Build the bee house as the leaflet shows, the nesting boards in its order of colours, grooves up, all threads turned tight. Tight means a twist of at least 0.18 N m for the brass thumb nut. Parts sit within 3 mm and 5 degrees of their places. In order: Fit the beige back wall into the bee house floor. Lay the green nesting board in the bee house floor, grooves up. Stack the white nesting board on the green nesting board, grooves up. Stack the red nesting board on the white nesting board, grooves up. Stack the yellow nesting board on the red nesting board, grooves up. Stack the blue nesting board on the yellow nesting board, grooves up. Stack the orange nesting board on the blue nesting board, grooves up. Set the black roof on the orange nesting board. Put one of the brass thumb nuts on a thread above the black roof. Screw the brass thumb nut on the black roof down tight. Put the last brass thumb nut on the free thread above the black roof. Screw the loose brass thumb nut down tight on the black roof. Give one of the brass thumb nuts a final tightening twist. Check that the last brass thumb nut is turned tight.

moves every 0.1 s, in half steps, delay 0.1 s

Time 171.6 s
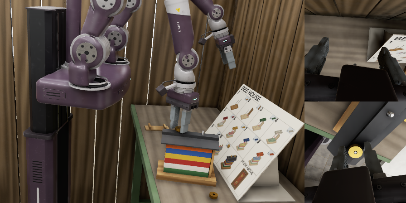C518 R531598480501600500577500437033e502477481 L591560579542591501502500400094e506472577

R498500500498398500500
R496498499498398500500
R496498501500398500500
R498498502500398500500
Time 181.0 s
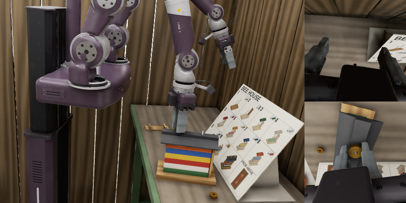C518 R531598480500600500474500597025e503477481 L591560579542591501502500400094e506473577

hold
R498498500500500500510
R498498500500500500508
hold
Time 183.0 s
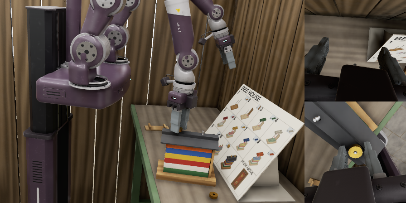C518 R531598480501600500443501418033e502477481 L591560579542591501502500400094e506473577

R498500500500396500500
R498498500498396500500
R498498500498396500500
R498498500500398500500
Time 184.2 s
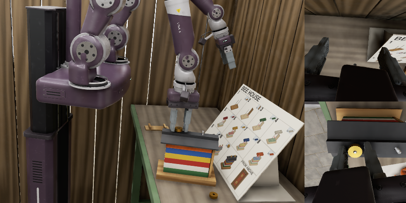C518 R531598480500600500598500519033e502478481 L591560579541591501502500400094e506473577

hold
hold
R498498500500502500467
hold
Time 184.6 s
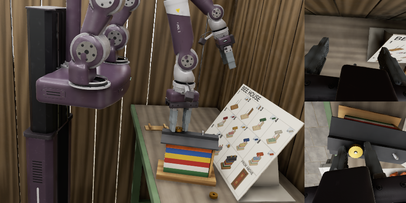C518 R531598480501600500596499528033e502478481 L591560579542591501502500400094e506473577

hold
hold
R498500500500502500500
R498502500500516500500
R498504500500534500500
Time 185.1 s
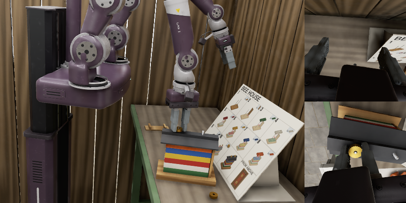C518 R531598480501600500596499527025e502478481 L591560579542591501502500400094e506473577

R498506500500556500500
R498506500502572500500
R498506500502578500500
R498506500500580500500
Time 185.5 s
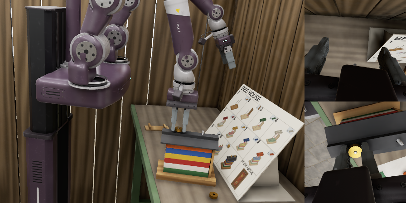C518 R531598480501600500599499489025e502478481 L591560579542591501502500400094e506473577

R498506500500580500500
R498506500502582500500
R498506500502582500500
R498506500502580500500
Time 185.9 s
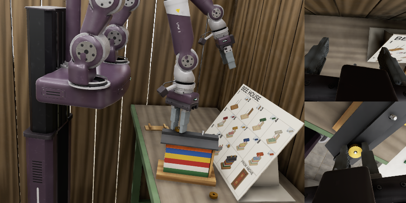C518 R531598480501600500570500429025e502478481 L591560579542591501502500400094e506473577

R498506500500580500500
R498506500500582500500
R498506500502582500500
R498506500502582500500
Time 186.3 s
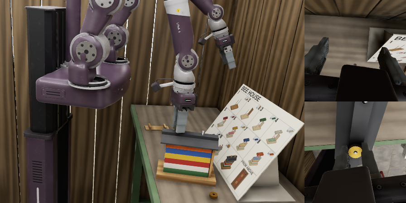C518 R531598480501600500517500402025e502478481 L591560579542591501502500400094e506473577

R498506500500582500500
R498506500500576500500
R498504500502548500500
hold
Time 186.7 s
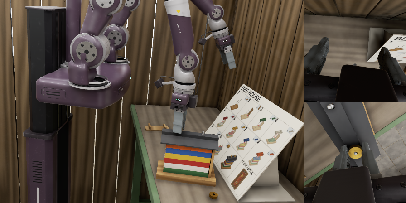C518 R531599480500600500463500407026e503478481 L591560579541591501502500400094e506473577

hold
hold
R498504500500516500500
R498506500500536500500
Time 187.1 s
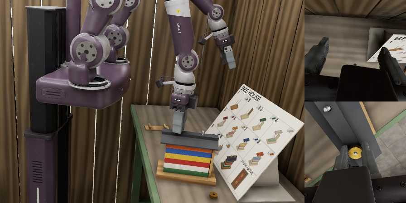C518 R531599480500600501458501409025e503478481 L591560579542591501502500400094e506473577

R496506499500558500500
R496504499500576500500e510500500 Le500502500
R496504499500584500500
R498504502502580500500
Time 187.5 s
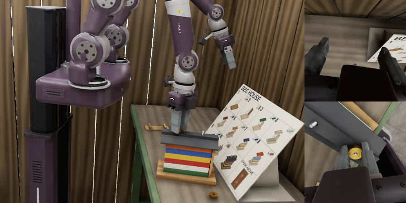C518 R531599480501600500422500437025e503478481 L591560579541591501502500400094e506473577

R498504502502552500500
hold
hold
hold
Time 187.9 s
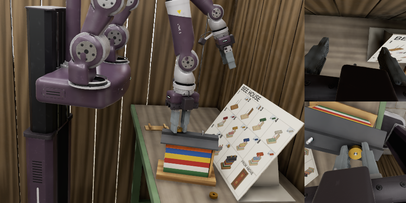C518 R531599480500600500407501463025e504478481 L591560579542591501502500400094e506473577

R498504500500518500500
R498506500500538500500
R498506500500560500500
R498504500500576498500
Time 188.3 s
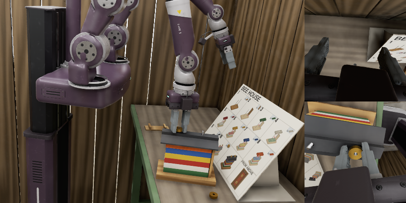C518 R531599480500600500402500481026e504478481 L591560579542591501502500400094e506473577

R498504500500584498500
R498502502500580500500
R498502502500550500500
hold
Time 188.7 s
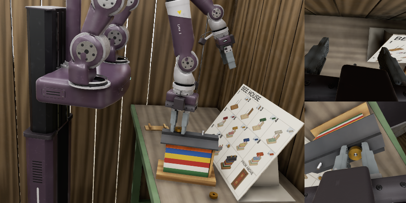C518 R531600480501600500406501533025e504478481 L591560579542591501502500400094e506473577

hold
hold
R500502500500502500521
hold
hold
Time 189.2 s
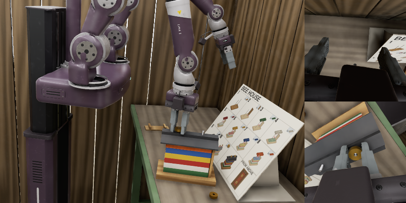C518 R531600480500600500408500540026e504478481 L591560579542591501502500400094e506473577

hold
R497480497500498498500 L487504485502508502500
R497442493500496498500 L470512459503522507500
R503432486497486497500 L461516445504532509500
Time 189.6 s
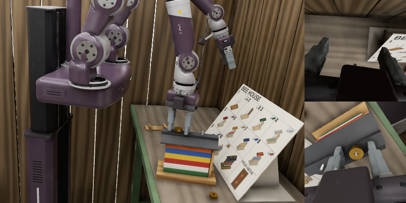C518 R531598480501600500408501540046e503477481 L590560578541591501500501400094e506473577

R507458479493474496500 L462516449504536509500
R510484473493466496500 L468514456502538509500
R516494473493464494500 L474512460502538509500
R516498473493464494500 L475510462501536506500
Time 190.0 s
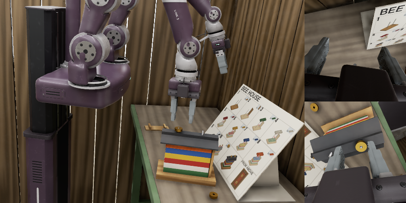C518 R533589475504600497403505523046e495472480 L582564567534594493474503404094e505472574

R514500474495464495500 L475510466501536506500
R512502474497464495500 L474508468501538506500
R514504474499464496500 L476508468499538504500
R513506476500462498500 L478508471497536503500
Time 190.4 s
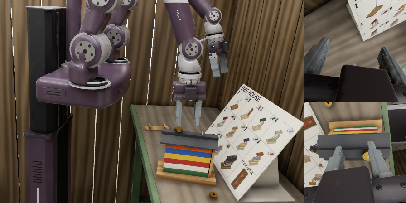C518 R537589470509599495401509495046e496472477 L578566559526596486448502415094e505473572

R515508479500462500500 L478508471497536503500
R515508479500464500500 L478508471497536503500
R513510478502464500500 L480508471498538502500
R512510480502462502500 L480508471496538501500
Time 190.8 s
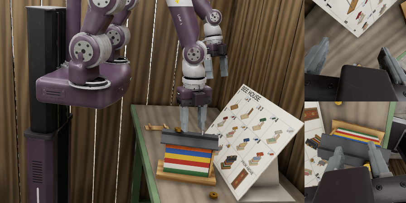C518 R540591464510599499406509467046e499474473 L573568552519596478426499433094e505473572

R512510482501462504500 L478508471494536501500
R512512482501464506500 L478508471494536501500
R512512482501464506500 L478508471494536501500
R514514484501464506500 L478510471494536501500
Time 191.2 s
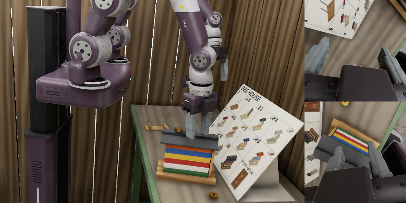C518 R544593460507600503419507442046e504478469 L569571545511595471410497457094e507475570

R514514484499464506500 L476510470492536498500
R514514484499464506500 L476510468490536498500
R514516484499464506500 L475510466490536498500
R513518486497464503500 L473510462490536498500
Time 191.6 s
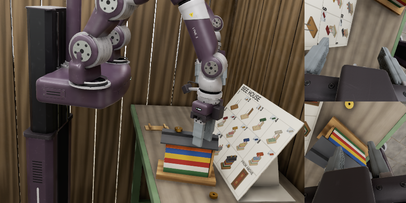C518 R547597456500600504438504422046e509483466 L564573538502593463401496484094e509477569

R515518487495464503500 L472512459490536498500
R517518487496464501500 L468514456491534496500
R517520489498462500500 L465516452491532496500
R517522489498462500500 L467514454491526496500
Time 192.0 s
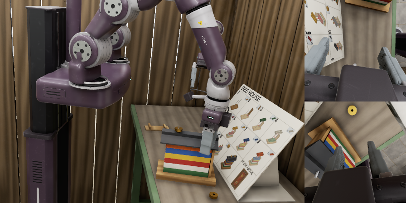C518 R551601454497600502459501409046e514488465 L559576530494591458400497508094e510479566

R517524489498464500500 L475510464494514499500
R518526492498464498500 L484506480498506500500
R520528494499464496500 L491502492498502500500
R519534496499464494500
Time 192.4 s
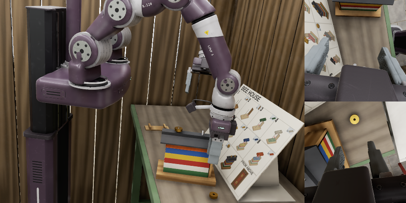C518 R555607451497600500490500400046e518494463 L553579521489589456403500525094e511481562

R519540496499464494500
R517554497501472496500
R515574499500486498500
R508572500
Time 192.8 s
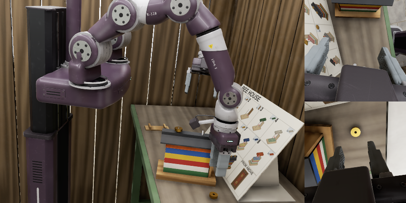C518 R560617450500600500516500401046e523502462 L553579520489589455403500525094e511481562

R504550501
R498526502
hold
hold
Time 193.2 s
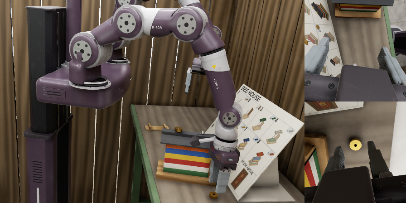C518 R562629449499600500518500402046e527512461 L553579520489589455403500525094e511481562

hold
hold
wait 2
L499498506
hold
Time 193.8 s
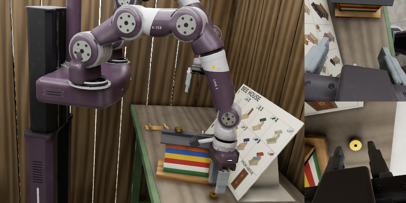C518 R561629449500600500517500402046e527512461 L553579520489589455403500525094e511481562

hold
L498500502
hold
R498502502 Le496510501
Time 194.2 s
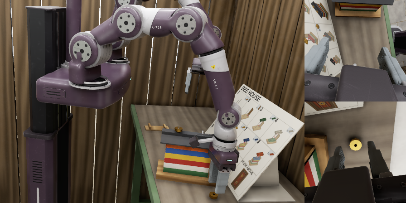C518 R561629449500600500517500402046e527512461 L553579521489589455403500525094e511481562

R494518501
R492532500
R494534499
R496530501
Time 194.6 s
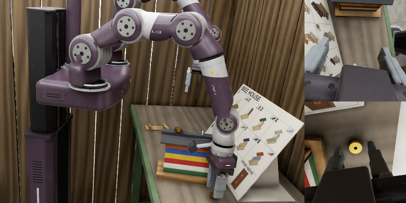C518 R561634449500600500517500402046e527516460 L553579521489589455403500525094e510482563

R498516502
hold
hold
hold
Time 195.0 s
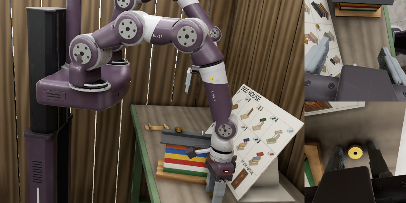C518 R560637449500600500517500402046e528519460 L553579521489589455403500525094e510482563

hold
R500498502500500500460
R500498502500500500460
R498498502500500498460
R498498502500500498490
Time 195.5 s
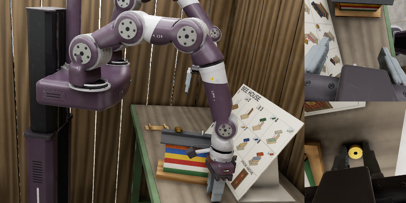C518 R561637449500600500517500402025e528519460 L553579521489589455403500525094e510482563

R498490502500500500490
R498450502500500500490
R496408501
R485390505502492500500
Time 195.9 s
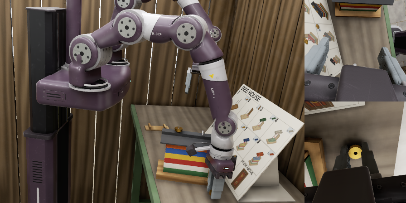C518 R561633449501600500517500402025e527515460 L553579521489589455403500525094e510482563

R474392509503484503500
R466402515503474503500
R463416521506466501500
R464432525506462501500
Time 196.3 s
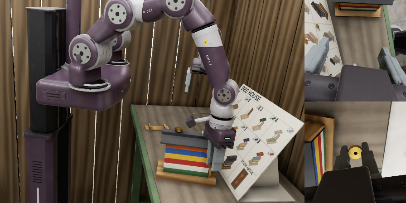C518 R556610451501600502529501404025e518496463 L553579521489589455403500525094e510482563

R467444528506462501500
R471454531504462501500
R474462533502462500500
R480468535500462500500
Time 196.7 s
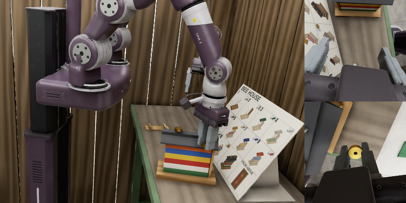C518 R549598457500600505555504416025e509485466 L553579521489589455403500525094e510482563

R486472538498462500500
R491478541498462500500
R497482542496462499500
R505484544496466499500
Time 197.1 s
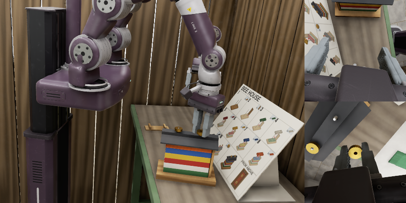C518 R546592465500600504576503436025e505480472 L553579521489589455403500525094e510482563

R511484545496470499500
R515484542497476497500
R516484538497484497500
R512488529
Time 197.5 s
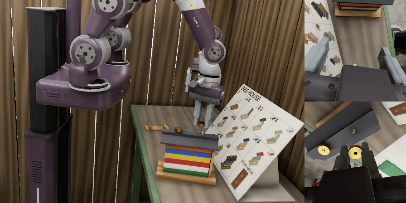C518 R549589474500600500589500455025e504479478 L553579521489589455403500525094e510482563

R508492518500498500500
hold
R500496502
hold
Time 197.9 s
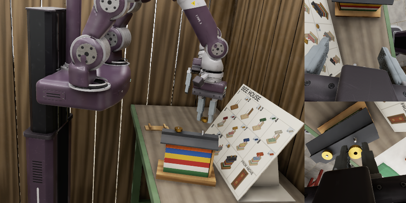C518 R551588478500600499591499458025e504479481 L553579521489589455403500525094e510482563

hold
R498516500502500500500
R498530500
R500530500502500498500
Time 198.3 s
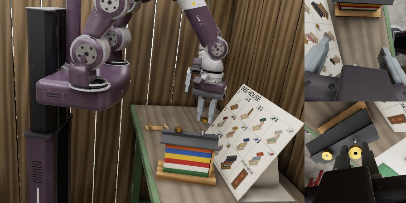C518 R551588478500600500591499458025e505480480 L553579521489589455403500525094e510482563

R500522502
R498516502
R496512501
R496510499
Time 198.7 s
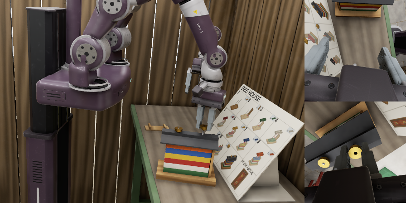C518 R551595478500600501591500458025e508483480 L553579521489589455403500525094e510482563

R498508500
hold
R498500502
hold
